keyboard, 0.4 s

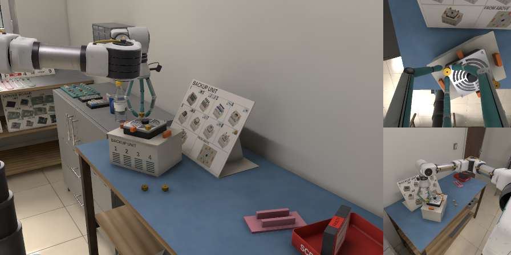R -193 463 1419, 0 100 0, 4 0 -100, 28, tips 0 -21 199, 18 10 199, -17 10 199. Base. Camera 1463, 0 35 94, 100 -1 0

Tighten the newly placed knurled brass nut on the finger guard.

> x10 thumb 0 5 0 index -3 -2 0 middle 4 -2 0
